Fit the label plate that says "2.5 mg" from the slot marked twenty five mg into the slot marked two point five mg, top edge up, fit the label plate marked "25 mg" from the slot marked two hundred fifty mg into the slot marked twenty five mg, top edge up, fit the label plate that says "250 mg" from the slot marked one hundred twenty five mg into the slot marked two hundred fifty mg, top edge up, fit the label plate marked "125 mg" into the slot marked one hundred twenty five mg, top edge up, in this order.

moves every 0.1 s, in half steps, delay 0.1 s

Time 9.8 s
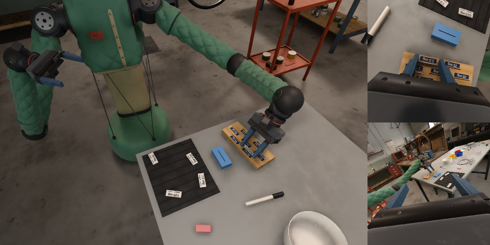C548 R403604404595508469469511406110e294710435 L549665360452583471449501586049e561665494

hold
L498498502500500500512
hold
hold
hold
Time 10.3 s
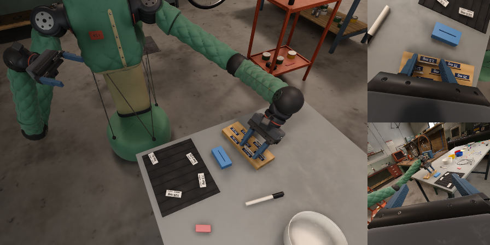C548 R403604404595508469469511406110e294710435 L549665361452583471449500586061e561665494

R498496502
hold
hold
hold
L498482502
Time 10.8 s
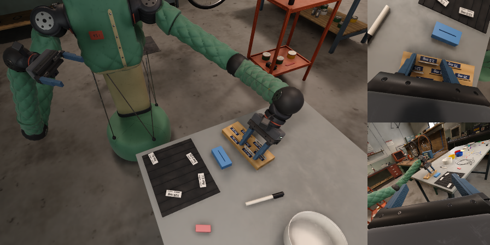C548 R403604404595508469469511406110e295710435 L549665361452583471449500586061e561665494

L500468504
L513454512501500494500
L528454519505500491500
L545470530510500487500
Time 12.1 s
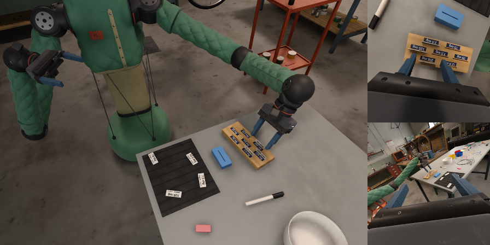C548 R403604404595508469469511406110e295710435 L560660367461589477449500586061e566658497

L498516502e489516491
L498522502
L498518502
L498508502
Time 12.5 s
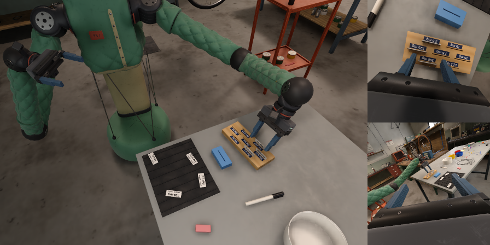C548 R403604404595508469469511406110e295710435 L560664367461589477449500586061e565660497

hold
hold
L498496502500500500482
hold
hold
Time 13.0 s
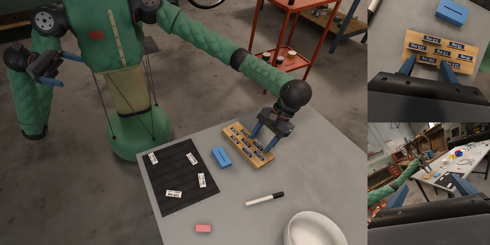C548 R403604404595508469469511406110e294710435 L560665367461589477449500586061e565660498

hold
hold
hold
L498488502
L498478502
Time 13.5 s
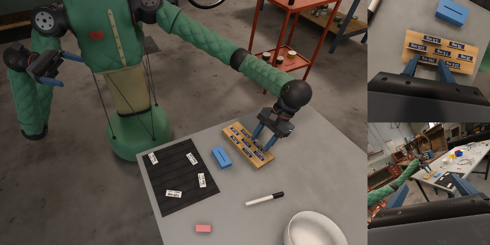C548 R403604404595508469469511406110e295710435 L560665367461589477449500586049e565660498

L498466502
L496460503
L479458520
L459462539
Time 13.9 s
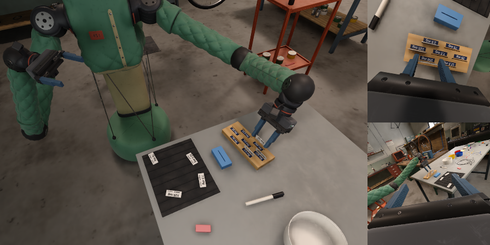C548 R403604404595508469469511406110e295710435 L558658369461589477449500586049e566658498

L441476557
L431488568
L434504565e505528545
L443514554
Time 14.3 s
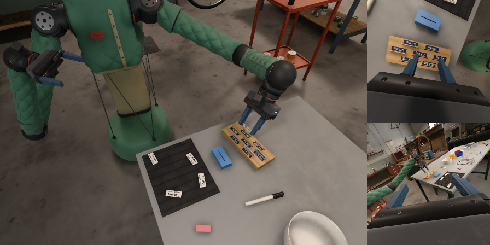C548 R403604404595507469469511406110e295710435 L547655380462589476449501586049e569659506

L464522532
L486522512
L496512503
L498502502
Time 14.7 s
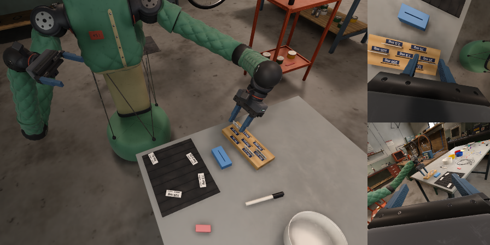C548 R403604404595508469469511406110e295710435 L542660385461589477449500586049e569663513

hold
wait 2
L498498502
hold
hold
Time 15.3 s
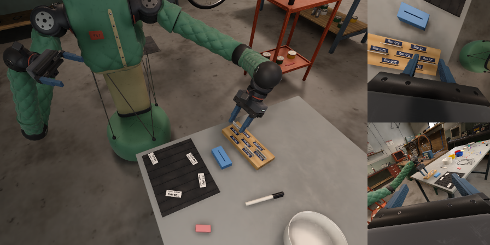C548 R403604404595508469469511406110e295710435 L542660385461589477449500586049e569663513

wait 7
L498498502496500503500
L498502502493500509500
L500504502492500513500
L500502500495498511500
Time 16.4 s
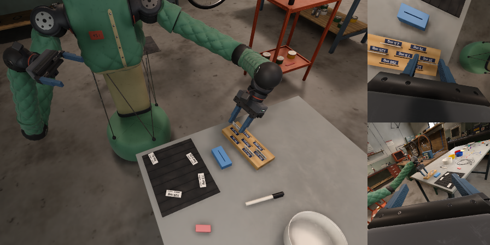C548 R403604404595508469469511406110e295710435 L542661386457587474449500586049e569665515

L498504500
L498504502498500502500
L498506502
L498504502
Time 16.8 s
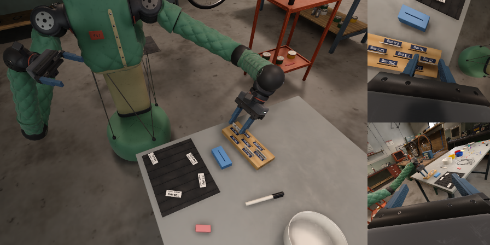C548 R403604404595508469469511406110e294710435 L542663385454584472448500586049e569667516

L498506502
L498506502
L498508502
L498504502
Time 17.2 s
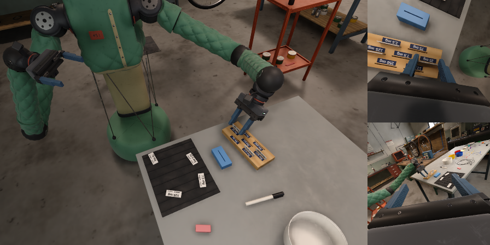C548 R403604404595508469469511406110e295710435 L542665385453584472449500586049e569667517

hold
hold
L498496502
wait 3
L498496502500500500512
hold
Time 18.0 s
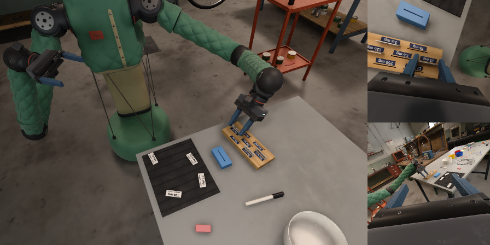C548 R403604404595508469469511406110e295710435 L542665385453584472448500586049e569667517

hold
hold
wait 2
L498484502
L500472498
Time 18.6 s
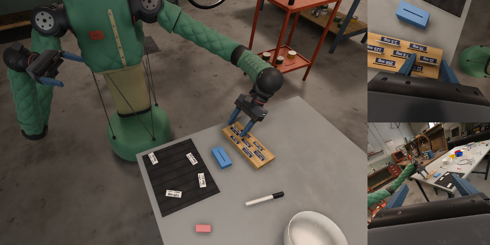C548 R403604404595508469469511406110e295710435 L542665385453584472449500586061e569667517

L506458487500500498500
L515454472502500496500
L531464447503500494500
L541484426503500492500
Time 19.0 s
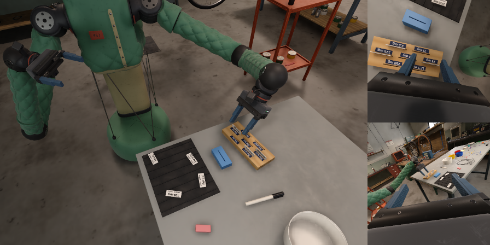C548 R403604404595508469469511406110e294710435 L544658382454585473449500586061e569664512

L546496419503500492500
L548498419503500492500
L543500429503500492500
L533504442503500492500e471480426
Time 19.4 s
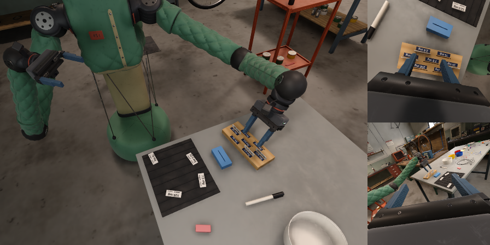C548 R403604404595508469469511406110e295710435 L555657364458588476449500586061e564656492

L518512466
L508518485
L502512498
hold
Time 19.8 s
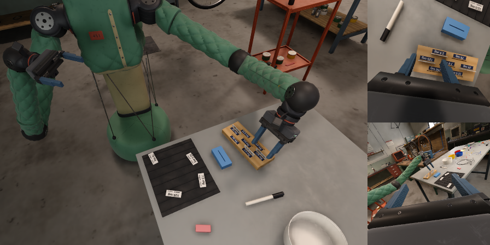C548 R403604404595508469469511406110e295710435 L559660357461589477449500586061e562656487

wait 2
L498496502
hold
L498496502
hold
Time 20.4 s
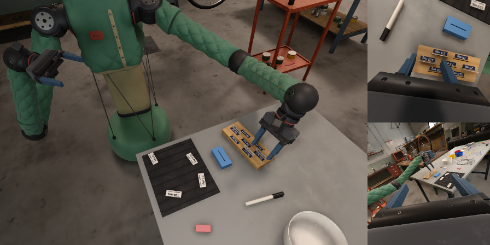C548 R403604404595508469469511406110e295710435 L559661357461589476449500586061e562656487

L496498502
L498506502
L498516502
L498520502
L498516502
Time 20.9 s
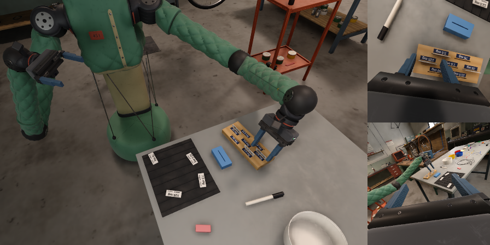C548 R403604404595508469469511406110e295710435 L559663357461589477449500586061e561657488

L498508502
hold
hold
L498494502500500498482
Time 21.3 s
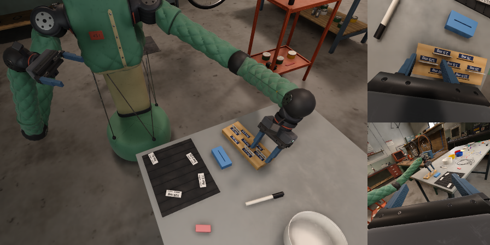C548 R403604404595508469469511406110e295710435 L559666357461589476449500586061e561658488

hold
hold
hold
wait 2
L498488502
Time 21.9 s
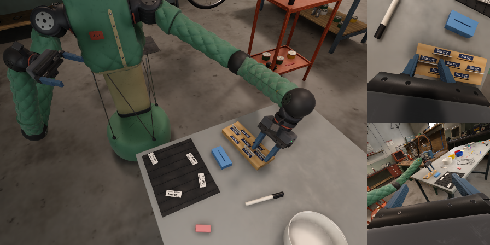C548 R403604404595508469469511406110e295710435 L559665357462589477449500586049e561658488

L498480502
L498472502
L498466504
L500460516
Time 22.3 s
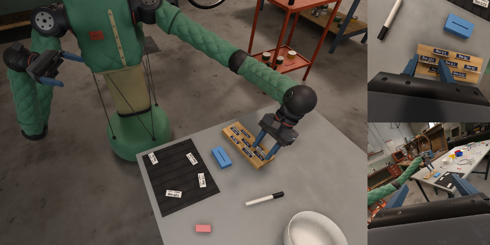C548 R403604404595508469469511406110e295710435 L559662357462589477449500586049e562657488

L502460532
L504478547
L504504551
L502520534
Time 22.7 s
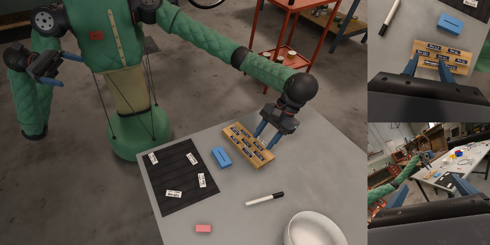C548 R403604404595507469469511406110e295710435 L560657365462589476449501586049e565655492

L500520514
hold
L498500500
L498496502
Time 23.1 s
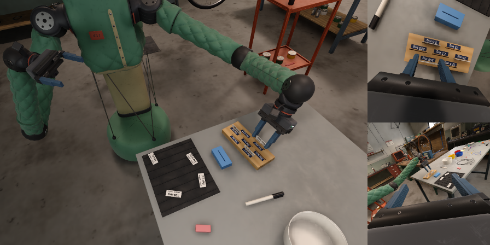C548 R403604404595508469469512406110e294710435 L560661367462589477449500586049e566657497

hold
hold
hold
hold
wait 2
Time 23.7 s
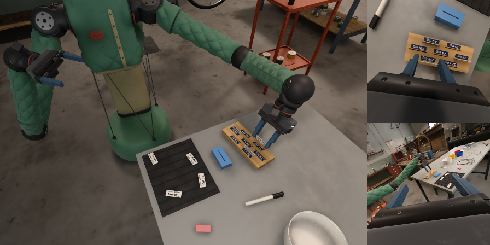C548 R403604404595508469469511406110e295710435 L560661367462589477449500586049e566657497

hold
L498498502e490508485
L498504502
L498508502502500500500
L498506504
L498504504
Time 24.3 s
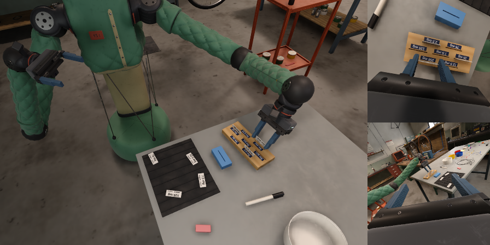C548 R403604404595508469469511406110e294710435 L560662367461589477449500586049e566658497

L498504502
L498504502
L498504502
L498504502
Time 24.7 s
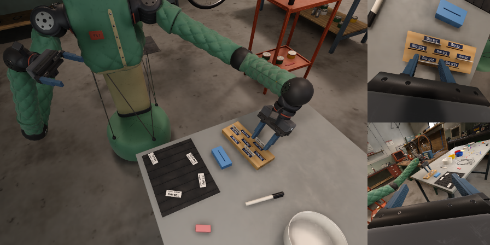C548 R403604404595508469469511406110e294710435 L560664367461589477449500586049e566659497

L498504502
L498506502
L498504500
L498500500
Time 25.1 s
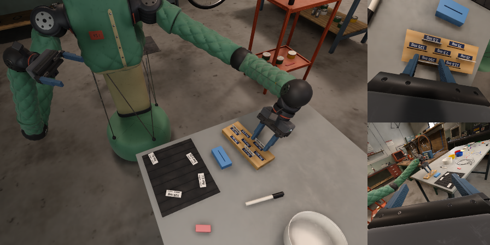C548 R403604404595508469469511406110e294710435 L560665368461589477449500586049e565659498

hold
hold
L498496502500500500512
hold
hold
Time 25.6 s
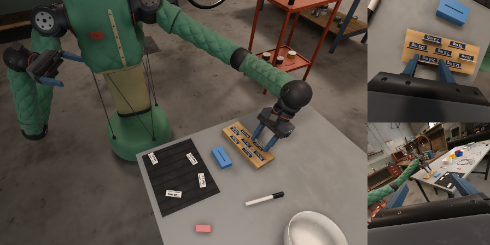C548 R403604404595508469469511406110e294710435 L560666367461589477449500586057e565659498

hold
hold
hold
R507504493504504502500 L498482502
R519512480507506505495 L498464502
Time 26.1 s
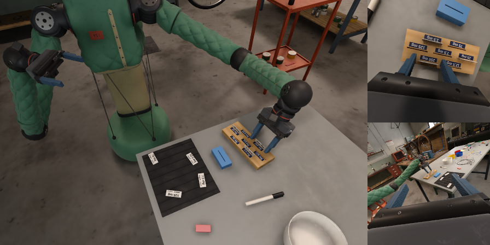C548 R403604404595508469468512406110e294710435 L560666367461589477449500586061e565659498

R535520464513510510500 L498444502
R548530451518516516491 L498432502
R560536441522520519500 L498440502
R564538437522522519496 L496458502e500478482
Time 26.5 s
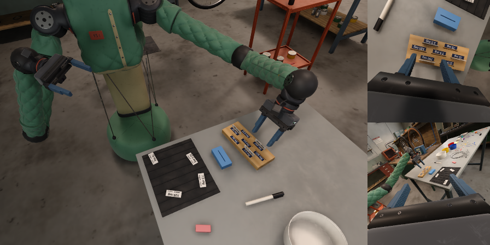C548 R412609395590520462459518411101e300708430 L561654367461589477449500586061e566655496

R566542433524524521500 L496476502e500484486
R566540433524524521496
R564540435522526519500e575476463
R564540433522528519496e579476465
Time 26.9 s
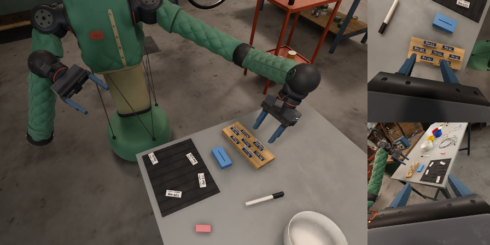C548 R427619380579539453441525423093e313702420 L560651367461589477449500586061e567652495

R562540435522526519500e576474469
R562538435520528519496
R564538437520528519500e555452460
R564538435518530518496e523422440
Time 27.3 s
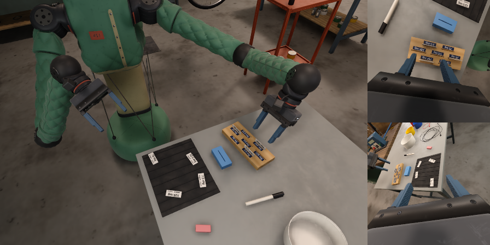C548 R441628366562556446424527441085e329696413 L560651367461589477449500586061e567652495

R562538433518530516500e503396428
R560538435516530516496e504386430
R562536437516532516500e520378434
R564536437516532518496e535376442
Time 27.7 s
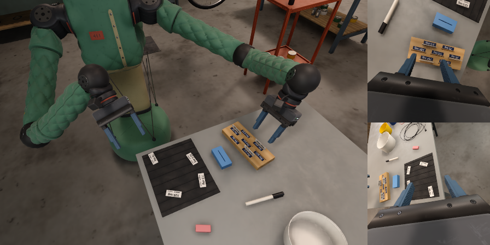C548 R455637352542570442410523462077e332676400 L560651367461589477449500586061e567652495

R562536437514532516500e546380451
R562534439512532516496e559378459 L498496502
R562536437510532517500e578382469 L498496504
R558534438510532517496e598412488
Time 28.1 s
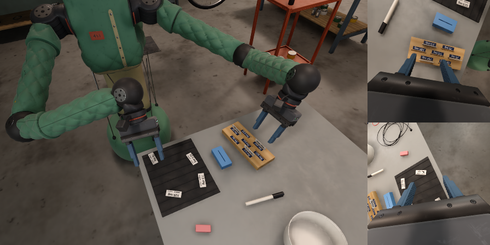C548 R469646338518580442402513487069e340650389 L560651367461589477449500586061e567652495

R557536442510532515500e611426499
R555542448510532515500e622444511
R539550460505524511500
R525560475503512504500
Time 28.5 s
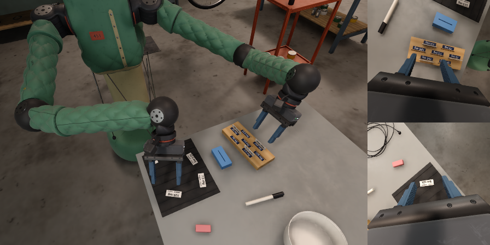C548 R480655326495584447401501511065e360633387 L560651367461589477449500586061e567652495

R510556487502504500500 L496494502
R502538496
R500516504
L498496502
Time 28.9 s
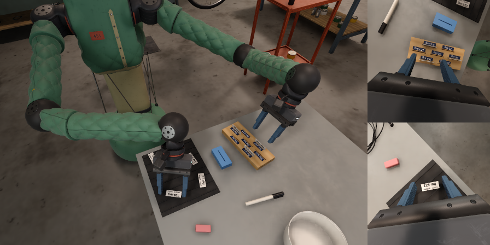C548 R483665323492585448401500514065e367636389 L560651367461589477449500586061e567652495

hold
hold
L498496502
R498496502
hold
